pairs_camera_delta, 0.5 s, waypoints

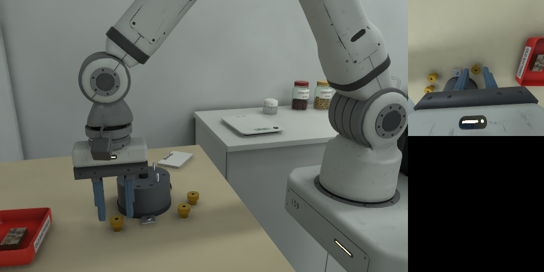R -148 125 574, -1 95 32, -97 7 -23, 34. Base. Camera 343, 1 -95 -32

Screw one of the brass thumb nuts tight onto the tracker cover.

position x=-1 y=+11 z=+4 grip=-20 | base forward=+0 left=+0 turn_left=+0.0
